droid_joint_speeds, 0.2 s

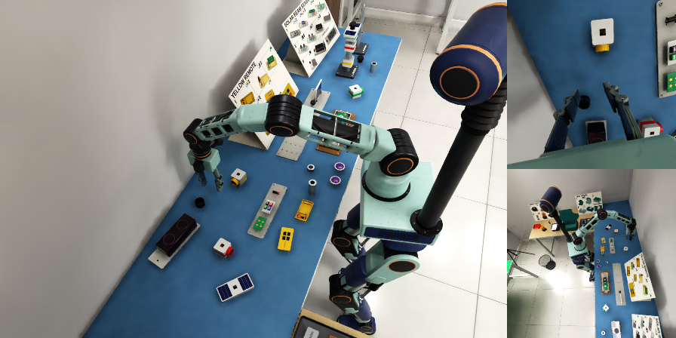R joints -13 58 -26 72 26 56 87, 643 -23 888, 0 -1 -100, -97 24 0, 56. Torso joints 397. Base. Camera 230 797 2036, 18 -61 -77, -98 -19 -8

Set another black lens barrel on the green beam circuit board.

[-0.04, 0.39, 0.01, -0.79, -0.01, 0.36, 0.34, 0.60, 0.000, 0.000, 0.000, 0.00]
